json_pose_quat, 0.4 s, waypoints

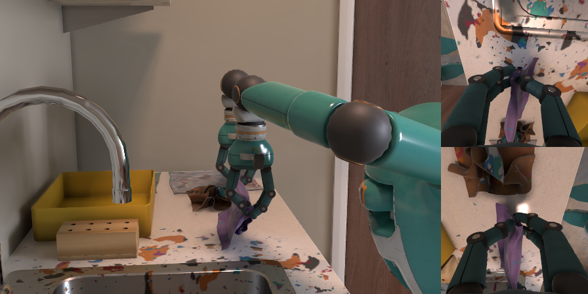R 458 -115 85, -1 0 -100, -100 -1 1, 0, tips 0 -7 143, 12 8 145, -12 8 145. L 465 118 84, 1 -1 -100, 100 0 1, 0, tips 0 6 143, 12 -6 145, -12 -6 145. Base. Camera 637 1159 412, -11 -98 -18, -99 11 -1
{"right": {"position": [0.458, -0.115, 0.085], "rotation": [0.003, 0.710, -0.704, -0.004], "gripper": 0.000, "thumb": [0.000, -0.007, 0.143], "index": [0.012, 0.008, 0.145], "middle": [-0.012, 0.008, 0.145]}, "left": {"position": [0.465, 0.118, 0.084], "rotation": [0.005, 0.708, 0.706, 0.000], "gripper": 0.000, "thumb": [0.000, 0.006, 0.143], "index": [0.012, -0.006, 0.145], "middle": [-0.012, -0.006, 0.145]}, "base": [0.000, 0.000, 0.000]}

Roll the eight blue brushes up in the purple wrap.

{"right": {"position": [0.455, -0.114, 0.098], "thumb": [0.000, 0.001, 0.139], "index": [0.012, 0.002, 0.142], "middle": [-0.012, 0.001, 0.142]}, "left": {"position": [0.460, 0.117, 0.097], "rotation": [0.004, 0.709, 0.705, -0.001], "thumb": [0.000, -0.003, 0.139], "index": [0.012, 0.000, 0.142], "middle": [-0.012, 0.000, 0.142]}}
